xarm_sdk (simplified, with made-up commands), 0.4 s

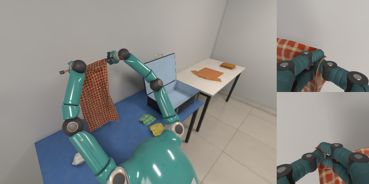R 685 -132 652, 92 -1 -38, -38 -1 -92, 0, tips 0 -6 144, 12 2 147, -12 4 147. L 684 150 652, 93 -1 -38, 38 0 93, 0, tips 0 -5 142, 12 -6 147, -12 -5 148. Base. Camera -222 329 1011, 64 -53 -56, -65 -76 -1
right.set_servo_cartesian([685.2, -131.7, 652.0, -112.6, -0.7, -90.2])
right.set_gripper_position(0)
right.move_thumb(0.0, -5.9, 144.3)
right.move_index(11.5, 2.0, 146.5)
right.move_middle(-11.5, 4.2, 147.4)
left.set_servo_cartesian([684.0, 150.0, 651.6, 112.1, 0.1, 89.7])
left.set_gripper_position(0)
left.move_thumb(0.0, -4.5, 141.5)
left.move_index(11.5, -6.5, 147.5)
left.move_middle(-11.5, -5.0, 148.1)
base.move(0.0, 0.0, 0.0)

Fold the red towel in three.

right.set_servo_cartesian([689.2, -132.6, 659.4, -110.2, -0.5, -90.2])
right.move_thumb(0.0, 24.1, 123.8)
right.move_index(11.5, -23.9, 130.6)
right.move_middle(-11.5, -23.2, 130.6)
left.set_servo_cartesian([687.5, 150.5, 659.1, 110.0, 0.0, 89.7])
left.move_thumb(0.0, -29.7, 122.7)
left.move_index(11.5, 21.0, 131.3)
left.move_middle(-11.5, 24.4, 129.9)
base.move(-0.2, 0.0, 0.0)
